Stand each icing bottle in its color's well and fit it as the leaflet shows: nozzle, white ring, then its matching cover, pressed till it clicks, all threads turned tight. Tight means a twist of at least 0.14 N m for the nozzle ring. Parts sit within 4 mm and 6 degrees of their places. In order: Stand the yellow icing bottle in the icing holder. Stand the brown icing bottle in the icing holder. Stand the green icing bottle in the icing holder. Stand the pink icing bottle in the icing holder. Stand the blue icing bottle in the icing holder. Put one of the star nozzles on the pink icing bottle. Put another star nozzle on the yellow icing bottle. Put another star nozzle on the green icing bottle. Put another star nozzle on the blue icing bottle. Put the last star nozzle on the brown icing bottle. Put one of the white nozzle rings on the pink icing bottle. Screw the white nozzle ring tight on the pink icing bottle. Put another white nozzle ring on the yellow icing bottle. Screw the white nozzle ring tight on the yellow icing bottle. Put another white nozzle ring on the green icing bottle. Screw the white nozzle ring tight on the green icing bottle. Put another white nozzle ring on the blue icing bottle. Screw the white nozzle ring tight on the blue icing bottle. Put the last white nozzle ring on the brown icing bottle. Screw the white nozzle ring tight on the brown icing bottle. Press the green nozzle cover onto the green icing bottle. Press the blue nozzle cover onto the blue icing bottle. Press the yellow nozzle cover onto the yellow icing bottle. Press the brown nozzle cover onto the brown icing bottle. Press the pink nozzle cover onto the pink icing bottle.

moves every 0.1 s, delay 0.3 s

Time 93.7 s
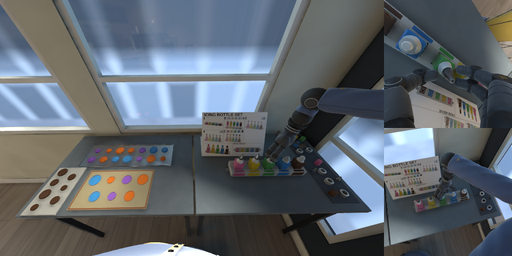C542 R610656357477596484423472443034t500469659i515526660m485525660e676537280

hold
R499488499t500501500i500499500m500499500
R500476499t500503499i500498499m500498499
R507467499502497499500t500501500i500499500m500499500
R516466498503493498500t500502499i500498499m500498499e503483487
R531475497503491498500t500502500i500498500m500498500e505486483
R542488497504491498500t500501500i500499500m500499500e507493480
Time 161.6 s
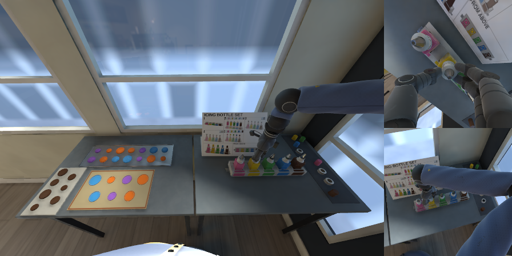C542 R588653356502600503573497568023t500477675i515523677m485522677e665524294

R498501501500547500500e499507504
R499500501500547500500t500523491i500479492m500480492
R499500501500548500500
R500501501500549499500e502509502
R500501501500549499500
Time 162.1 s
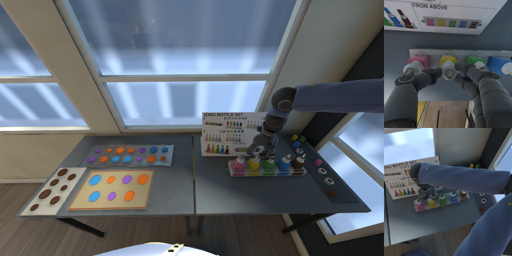C542 R588653356504600500598497480023t500477675i515523677m485522678e664527297

R500501501501549499500t500522491m500481493e502508500
R501501500501549499500
R501501500500548500500
R501501500500549500500e505509496
R501501499500549499500
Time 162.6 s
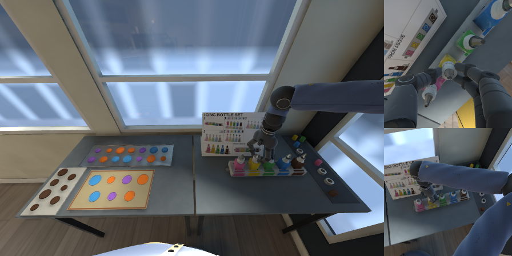C542 R588653357503600498551497414024t500476676i515523677m485522677e664530298

R501501499500549499500
R501501498500549500500e507511493
R501501498500549500500
R501501498500549499500
R501501497500549499500e507509492
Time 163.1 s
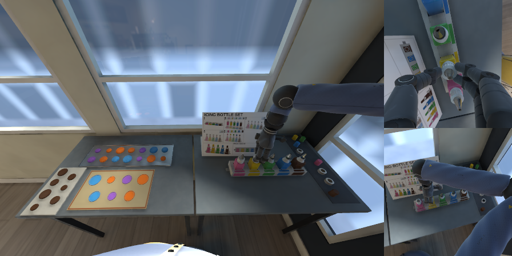C542 R589653357500600496462496407024t500476676i515523677m485522677e667534296

R500501497500548500500
R499501497500547500500
R499501497500547499500e507509493
R499501497500547499500
R499501497500547500500e504506494
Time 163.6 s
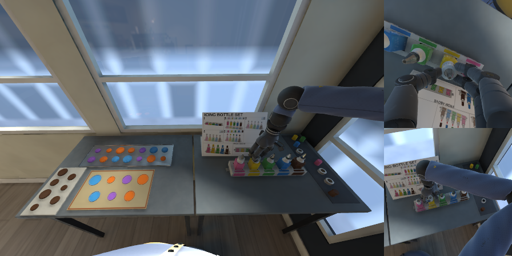C542 R590653356496600498404496473024t500476676i515523677m485522677e670538292

R498501497500547500500
R498501497500547500500
R498501497500546500500e502506497
R497501498500546500500
R497500498500545500500
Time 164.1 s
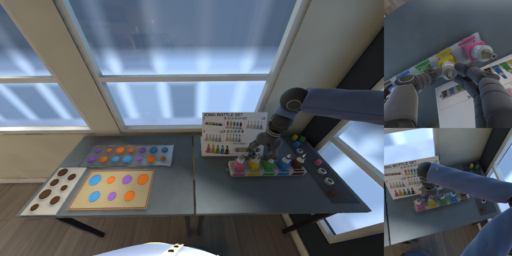C542 R589653356496600502424496565024t500476676i515523677m485522677e673542289

R497500498500545500500
R497501499500545500500e498504503
R497501499500543500500
R497500499500528500500
R498500499500511500500
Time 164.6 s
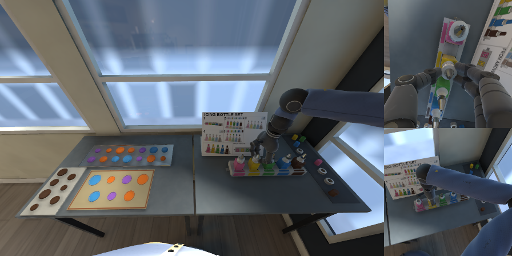C542 R589653355498600504490496599024t500476676i515523677m485522677e673544289

hold
hold
R498501499t500518493i500484494m500485494e499497500
Rt500507498i500494498m500494498e499494500
Rt500499500i500501500m500501500e500492499
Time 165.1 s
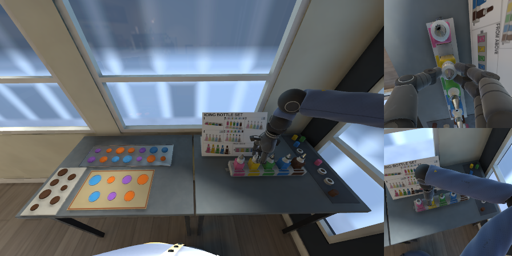C542 R588654355499600504524496597024t500476676i515523677m485522677e672545290

R498500499t500498500i500502500m500502500
Rt500497500i500503500m500503500e500496499
R498500499500497500500t500497500i500503500m500503500
R499499499500480500500
R500499499499463499500
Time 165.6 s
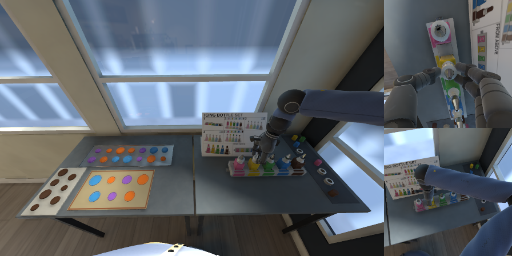C542 R588654355499600504524496597028t500474676i515525677m485524678e671541291

R500498499499455499500m500502500e500496499
R500499500499454500500t500499500i500501500m500502500
R500498500499454500500e500496499
R500498500499454499500t500498500i500501500m500501500
R500499501500454499500e498495502
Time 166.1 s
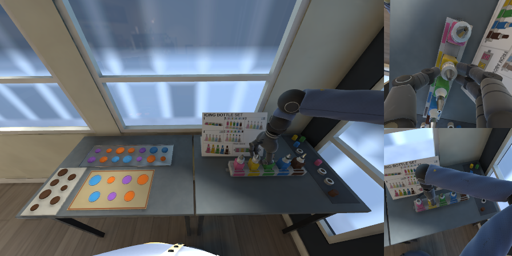C542 R589654355498600502460497592034t500471676i515528678m485528678e671539291

R500499501500453499500m500501500
R499498501500453499500t500500501e497495503
R498499500500452499500
R498499500500452499500e497495503
R498498500500452499500
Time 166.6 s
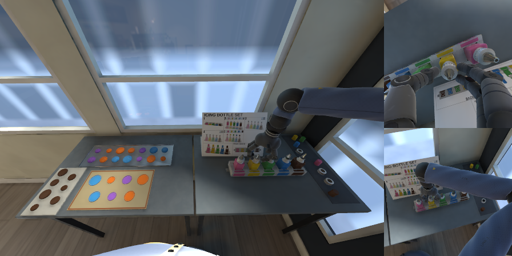C542 R589654356498600500407499535037t500469676i515529678m485529678e670536292

R498498500500453500500e498495501
R499499500500453500500
R499499500500453500500e499495500
R498499499500453500500
R498498499500453500500
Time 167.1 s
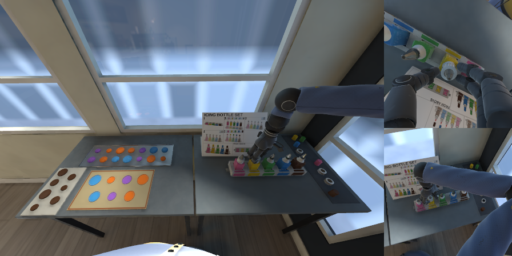C542 R589654356500600500415500448037t500469677i515529678m485529678e668532294

R498498500500452500500e499495500
R498499500500452500500
R498499499500452500500e498494500
R498499499500452500500
R498498499500452500500
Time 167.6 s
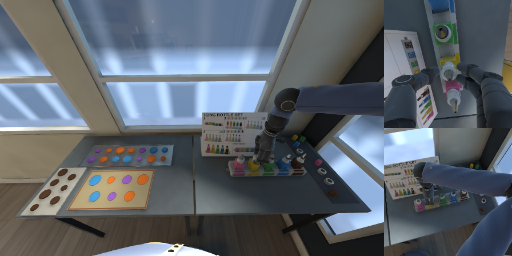C542 R589654357500600500489500401037t500469677i515529678m485529678e666529294

R498498499500454500500
R499498499500455500500
R499498499500455500500
R498499498500454500500
R498499498500453500500
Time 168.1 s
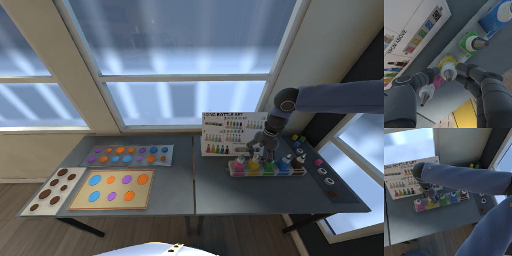C542 R588654356500600500571500430037t500469677i515529678m485529678e665526295

R499498499499452500500e499495500
R499498499499452500500
R499499499500452500500e499494499
R499499498500452501500
R499498499500458500500
